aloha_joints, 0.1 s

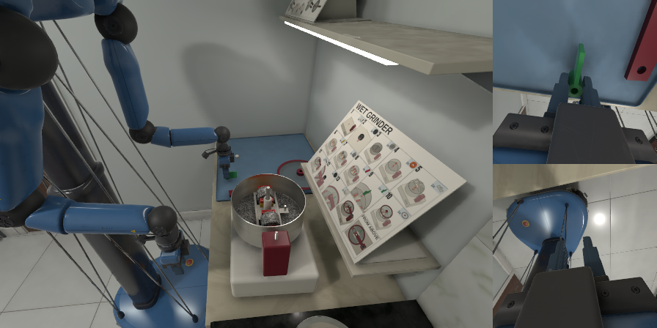R joints 0 -36 116 0 -80 0, 204 -216 74, -1 0 -100, 0 -100 0, 26. L joints 11 -11 95 0 -84 -11, 355 267 48, 0 0 -100, -1 -100 0, 21. Torso joints 822. Base. Camera 409 -620 758, 4 80 -59, 100 -8 -4
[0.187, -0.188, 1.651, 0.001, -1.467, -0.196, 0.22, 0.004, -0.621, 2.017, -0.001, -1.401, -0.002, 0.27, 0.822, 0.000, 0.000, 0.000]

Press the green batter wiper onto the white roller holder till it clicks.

[0.104, -0.182, 1.760, 0.003, -1.556, -0.113, 0.00, 0.005, -0.621, 2.017, -0.001, -1.401, -0.004, 0.27, 0.822, 0.000, 0.000, 0.000]
